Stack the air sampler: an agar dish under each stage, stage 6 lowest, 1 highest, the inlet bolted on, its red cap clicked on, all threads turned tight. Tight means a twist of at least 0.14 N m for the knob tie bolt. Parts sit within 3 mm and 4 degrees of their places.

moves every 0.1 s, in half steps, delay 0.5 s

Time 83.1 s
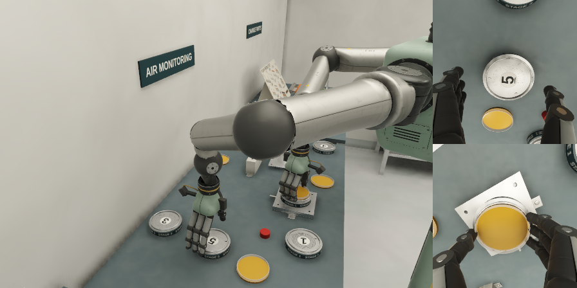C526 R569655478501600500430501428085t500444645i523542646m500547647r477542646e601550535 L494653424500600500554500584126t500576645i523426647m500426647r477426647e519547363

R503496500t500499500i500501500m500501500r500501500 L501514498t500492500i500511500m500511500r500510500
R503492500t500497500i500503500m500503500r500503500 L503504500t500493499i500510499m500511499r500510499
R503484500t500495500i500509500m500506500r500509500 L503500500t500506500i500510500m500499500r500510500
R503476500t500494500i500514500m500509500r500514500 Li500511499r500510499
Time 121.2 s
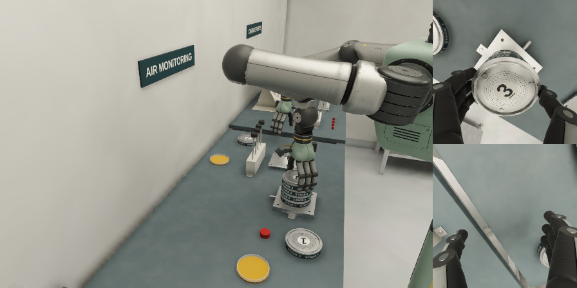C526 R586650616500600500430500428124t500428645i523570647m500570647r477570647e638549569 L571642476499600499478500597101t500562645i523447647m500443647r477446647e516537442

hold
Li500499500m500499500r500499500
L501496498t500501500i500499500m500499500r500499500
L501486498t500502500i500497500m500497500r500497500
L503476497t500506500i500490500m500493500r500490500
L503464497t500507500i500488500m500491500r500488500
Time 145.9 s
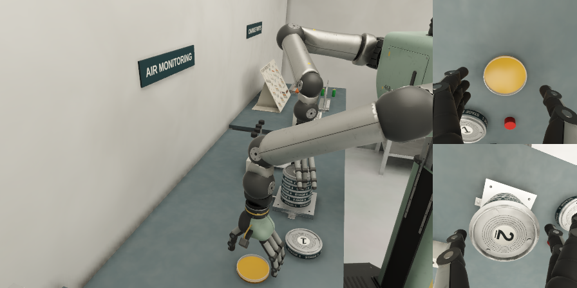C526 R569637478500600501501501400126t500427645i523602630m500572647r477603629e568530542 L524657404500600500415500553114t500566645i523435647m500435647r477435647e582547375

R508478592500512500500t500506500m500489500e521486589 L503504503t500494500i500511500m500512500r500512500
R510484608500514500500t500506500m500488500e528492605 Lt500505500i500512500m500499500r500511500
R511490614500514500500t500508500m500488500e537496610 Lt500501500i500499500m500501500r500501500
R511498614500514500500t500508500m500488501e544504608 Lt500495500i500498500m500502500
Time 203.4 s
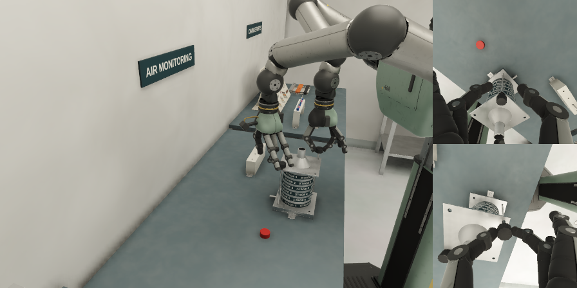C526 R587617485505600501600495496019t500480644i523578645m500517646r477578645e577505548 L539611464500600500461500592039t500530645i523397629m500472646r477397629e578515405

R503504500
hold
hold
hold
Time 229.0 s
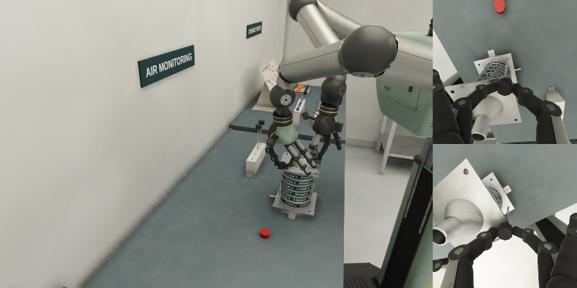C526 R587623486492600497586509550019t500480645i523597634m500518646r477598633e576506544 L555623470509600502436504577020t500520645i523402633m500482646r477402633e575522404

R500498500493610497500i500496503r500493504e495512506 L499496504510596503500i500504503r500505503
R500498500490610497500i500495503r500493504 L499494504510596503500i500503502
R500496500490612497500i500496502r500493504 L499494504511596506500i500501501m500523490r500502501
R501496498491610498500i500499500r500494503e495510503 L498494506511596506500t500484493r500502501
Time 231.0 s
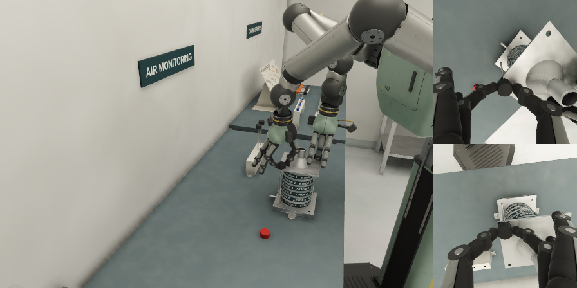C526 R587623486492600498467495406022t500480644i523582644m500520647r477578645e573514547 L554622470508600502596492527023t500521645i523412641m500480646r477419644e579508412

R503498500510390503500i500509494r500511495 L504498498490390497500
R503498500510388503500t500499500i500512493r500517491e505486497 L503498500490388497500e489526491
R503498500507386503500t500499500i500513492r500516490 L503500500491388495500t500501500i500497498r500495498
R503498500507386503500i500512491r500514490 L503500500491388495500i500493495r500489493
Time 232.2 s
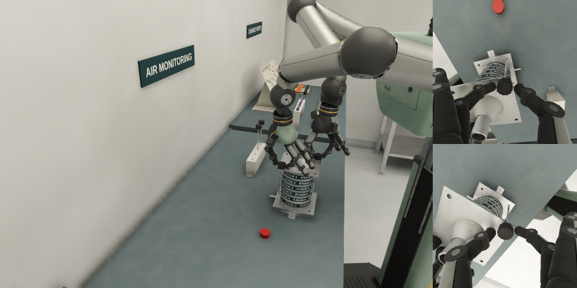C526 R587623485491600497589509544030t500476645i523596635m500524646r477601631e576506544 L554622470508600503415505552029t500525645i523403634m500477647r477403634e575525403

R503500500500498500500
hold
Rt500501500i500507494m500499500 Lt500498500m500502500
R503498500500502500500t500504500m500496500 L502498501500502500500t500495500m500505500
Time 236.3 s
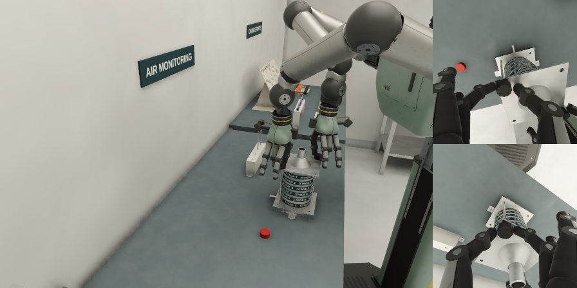C526 R587623485491600497543501410027t500477644i523586641m500522647r477578645e574511546 L554622470508600503548494588028t500524645i523416643m500478646r477420644e577515407

R503498500507390503500t500499500i500504496r500507494 L503498500490392497500i500496497r500493496
R503498500509386505500 L503500500491402495500i500490493m500500501r500488493e495520496
R503500500509390505500 L503500500493424497500i500489492m500499501r500485491
R503498500507396503500e507486495 L503498500496456499500i500491493r500487491
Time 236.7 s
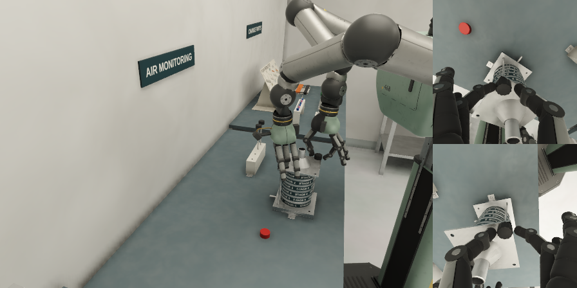C526 R587623486491600498596508473029t500476644i523597634m500523646r477592637e575509545 L554622470508600503467500594029t500525645i523414642m500478646r477419643e575521405

R503498500507412503500r500501499 Li500493494r500491493
R502498501505448504500 L503498500500498500500i500494495r500494495
R502498501502482501500 Li500495496r500496497
Lr500497498
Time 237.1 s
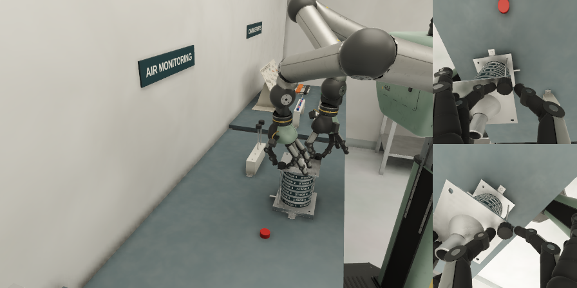C526 R587623486491600498584509553030t500476644i523602630m500523646r477601630e576506543 L554622470509600503411506546029t500525645i523408638m500478646r477411639e574525403

R503500500
Rt500501500m500499500 Lt500498500m500502500
R503498500500502500500t500504500m500495500 L502498501500502500500t500495500m500505500
R503498500498504499500 L503498500500504500500
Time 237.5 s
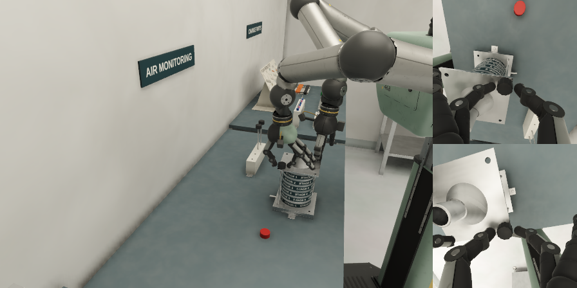C526 R587623485491600498547506588030t500475644i523602629m500523646r477602629e577504542 L554622470508600503406507534030t500525645i523400632m500477647r477401631e574526403

R503500500498508499500t500504500m500495500 L503500500502508501500t500495500m500505500
R502500501500512500500t500504500m500495500 L502500501502512501500t500499500m500501500
R501498498498524499500t500502500m500496499 L503498500502526501500t500493498i500501501m500510497r500501501
R501498498496542499500t500508497i500498502m500486495r500498502 L503498500503542503500t500488495i500504504m500520492r500504504
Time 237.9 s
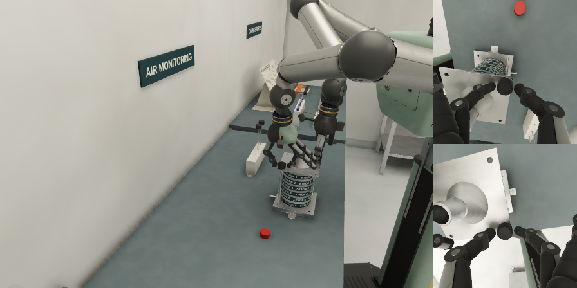C526 R587623486491600498546506588030t500475644i523602629m500523646r477602629e577504542 L554622470508600503406507534029t500525645i523397629m500477647r477397629e574526403

R502500501494572498500t500514495i500495504m500477490r500495504e496508505 L502498501506564502500t500483493i500507506m500526488r500507506
R502500501493598497500t500515494i500494505m500474488r500494505 L502498501507586503500t500486494i500508506m500521491r500508506
R501498498493608497500t500516494i500494505r500494505 L502496501509594505500t500488496i500507505m500518493r500507505
R501498498491612498500i500494505r500494505e495514506 L500496503509596505500t500487495i500506505m500521491r500506505
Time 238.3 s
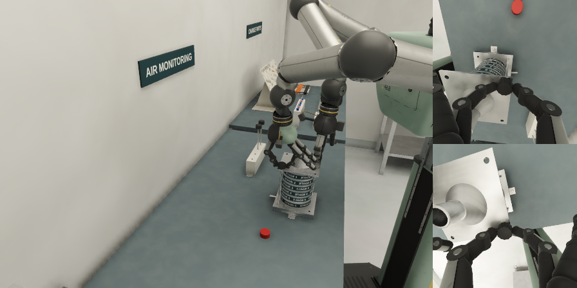C526 R587623486492600498553507584022t500479645i523602629m500519647r477602629e577505543 L554622470508600503410506542023t500521645i523398629m500480647r477397629e574525403

R502498501491612498500i500493505m500475489r500493505 L500496503509596505500t500485494i500507504m500523490r500507504
R502498501491610498500i500493504r500493504 L500496503509596505500i500507504m500524489r500507504e507472513
R500498500491612495500i500493504r500493504 L500496503509600505500i500507504r500507504
R502498501491612495500i500493504r500493504e495512509 L499494504510598503500i500507504r500507504
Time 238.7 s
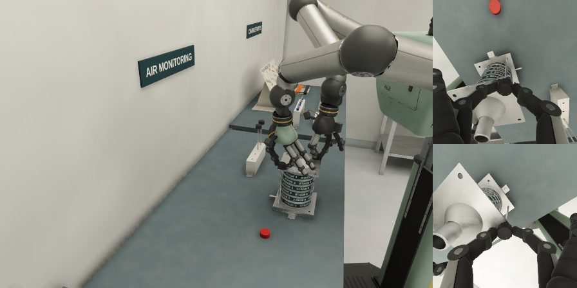C526 R587623486492600497586508550020t500480644i523598632m500517646r477599632e576506544 L554623470508600502436504577019t500519645i523403634m500482646r477403634e575523404

R502498501490612497500i500494504r500494504 L499494504510598503500t500484493i500507504m500523490r500507504
R502498501491612498500i500494503r500494503 L501494506509598505500
R503498500490614497500i500494503m500474488r500494503e495512506 L501494506511598506500
R502498501490610497500i500494503r500494503 L501494506510594503500
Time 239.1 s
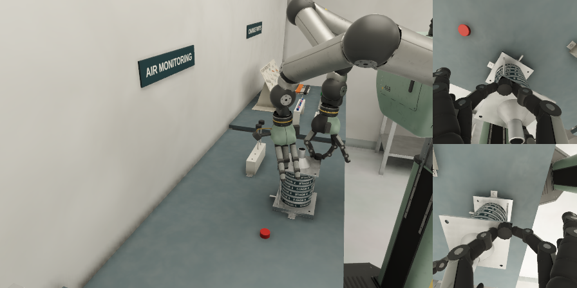C526 R587623485491600498595508470019t500480644i523591638m500518646r477591638e575509545 L555623470508600502502498600019t500519645i523412640m500482646r477412640e576518406

R502498501491602495500 L501494506509578502500
R500498500493592497500 L501494506506560502500
R501498498496556499500e499504502 L501494506504532501500
R503498500497520500500
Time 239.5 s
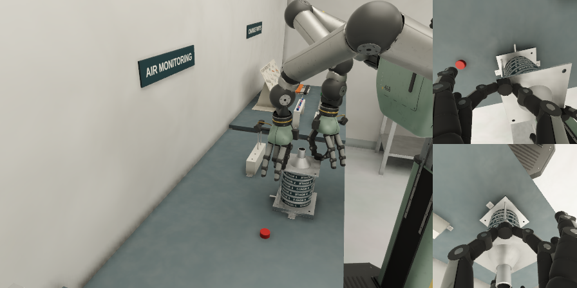C526 R587623485491600498531501405019t500481644i523583643m500518647r477583642e574513546 L555623469508600501575493566019t500520645i523420644m500483646r477420644e578511410

L501494506503502500500
hold
Rt500511496m500480491 Lt500487495i500501500m500517493r500501500
R500498500499496502500t500504499m500493498 L501494506500494500500t500496498m500506498
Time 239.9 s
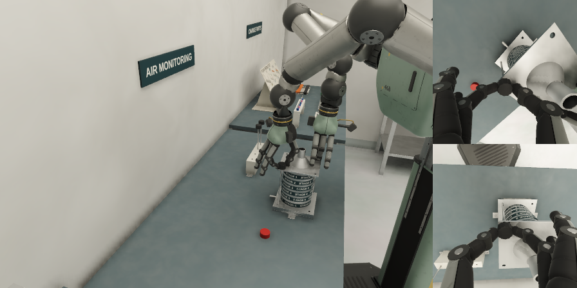C526 R587623486492600498467495406019t500481644i523578645m500518647r477578645e573515547 L555623469508600501597492522019t500520645i523420645m500483646r477420645e579508412

R500498500499488502500t500499500m500501500 L501494506500486500500t500501500i500499500m500500501r500499500
R502498501502470501500 L501494506498470499500i500499500m500499500r500499500
R502498501503450503500m500501500 L502496504497450497500
R503500500507424503500t500499500m500501500e501490496 L502500501495422496500t500501500m500500499
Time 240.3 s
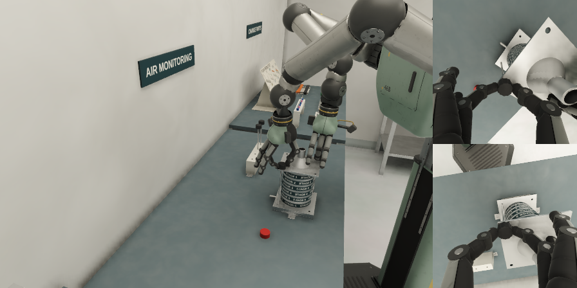C526 R587623486492600498458495409019t500481644i523578645m500518647r477578645e573515547 L554623469508600502598492517019t500520645i523420645m500483646r477420645e580508412

R503500500509402505500t500497500m500502500 L503500500493400497500t500503500m500498499
R504498498509392505500m500502499e504488495 L505500497491392495500
R503498500507388503500t500498500 L504500498491390495500
R502498501509386505500i500511494m500502499r500511494e505486497 L504500498491386495500m500499500e492528491
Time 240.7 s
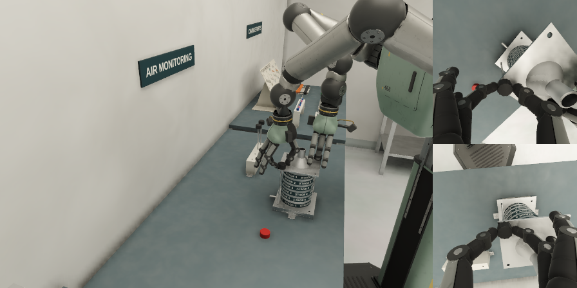C526 R587623486492600497473495404023t500479644i523578645m500520647r477578645e573514548 L554622470508600502594492532023t500522645i523420645m500481647r477420644e579509411

R502500501509388505500t500499500i500516491m500501500r500516491 L503500500489386494500
R503498500510388503500i500519489r500518489e505486494 L503498500491388495500m500501500
R503498500510390503500i500515490r500515490 L503500500490390497500i500499499m500501500r500499499
R503498500509388505500i500510492r500510493e507486495 L503500500488388496500i500496498r500496498
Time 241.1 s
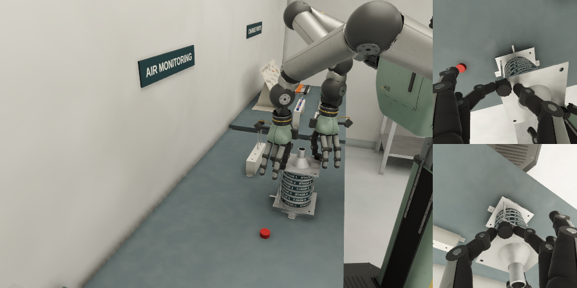C526 R587623485491600497543501410027t500477644i523578645m500522647r477578645e574512546 L554622470508600503549494587027t500524645i523420645m500478646r477420645e577515407

R503500500507388503500t500499500r500506495 L503500500491390495500
R503498500507388503500i500503497e507488495 L503498500493404497500i500488493m500499501r500488493
R503498500509388505500r500502498 L503498500493422497500i500488493r500488493
R503498500509398505500r500504496 L503498500494456498500i500486490r500488492
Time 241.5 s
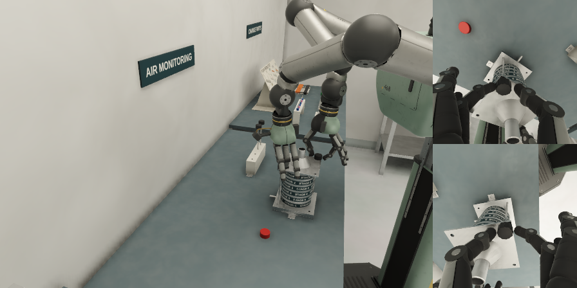C526 R587623486491600498596508472029t500476644i523594636m500523647r477594636e575509545 L554622470508600503468500595029t500524645i523420645m500478646r477420645e575521404

R503500500507410503500i500501499r500504496e504492495 L503498500497484500500i500490493r500490493
R502500501504446501500 Li500492493r500493494
Rr500503498 Lr500494495
R503498500500498500500 L502500501i500496497
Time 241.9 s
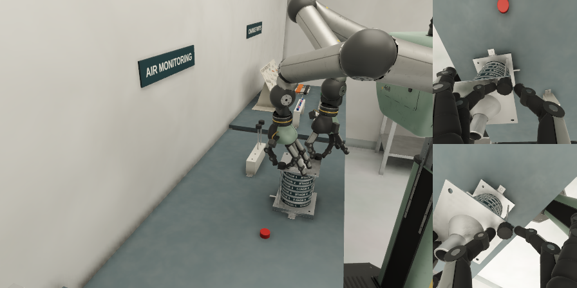C526 R587623485492600497590509544030t500476644i523601630m500523647r477600632e576506544 L554622470508600503415505553028t500524645i523415642m500478646r477415642e575525403

Rr500504497 Lm500499500
Rr500502498 Lr500497497
hold
Rt500502500m500497500 Lt500496500m500504500
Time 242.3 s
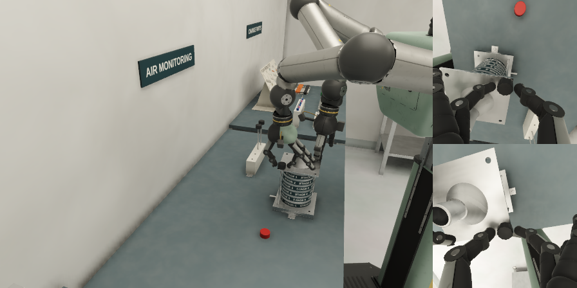C526 R587623486492600498547506588030t500475644i523602629m500523647r477600632e577504542 L554622470508600502406507534029t500524645i523401632m500477647r477402633e574527403

R502498501500504500500t500504500m500495500r500501499 L503498500500502500500t500495500m500505500
R502498501500506500500m500495500 L503498500500506500500t500495500m500505500
R502498501499508502500t500504500m500495500 L503498500502510501500t500495500m500505500
R503498500497518500500t500504501m500499500 L503498500502518501500t500499500m500501500
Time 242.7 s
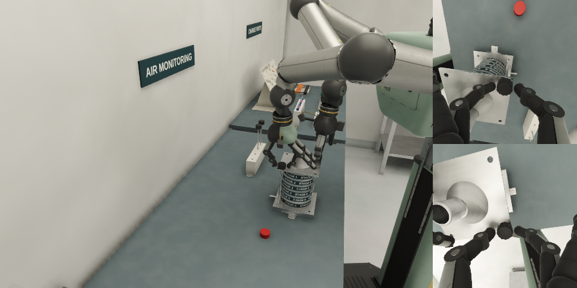C526 R587623485492600498546506588030t500475644i523602629m500523647r477602629e577504542 L554623470508600502406507535030t500524645i523397629m500477647r477399630e574527403

R503500500497534497500t500504499i500499502m500491497r500501499 L503498500504532501500t500493497i500502501m500510496r500498498e502488507
R502500501497558497500t500511496i500496504m500481492r500498502 L502498501504554501500t500487495i500505504m500519492r500501501
R502498501494586498500t500515493i500494505m500473488r500495504e496508505 L502498501507576503500t500482492i500506505m500526488r500504504
R500498500491604498500i500492506m500475489r500493506 L502496501509592505500t500483493i500506505m500525489r500506505
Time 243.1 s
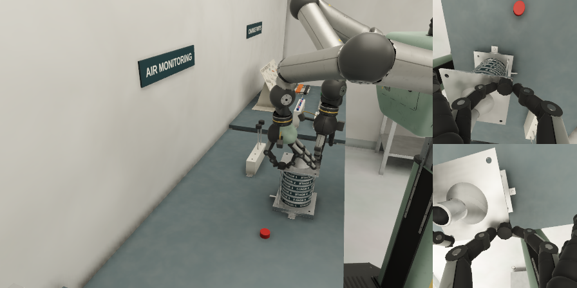C526 R587623486491600498549506587024t500478644i523602629m500520647r477601631e577504543 L554623470508600502407507537023t500521645i523397629m500480647r477400632e574526403

R500498500490610497500t500516494i500492506m500474489r500493506 L502496501509596505500i500506505r500507505
R500498500490610497500t500516494i500495504r500493505e495512509 L502496501507596503500i500506505m500525489r500506505
R500498500493610497500i500498501 L500494503509596505500i500507504
R500496500493612497500 L500494503509596505500i500507504r500504503
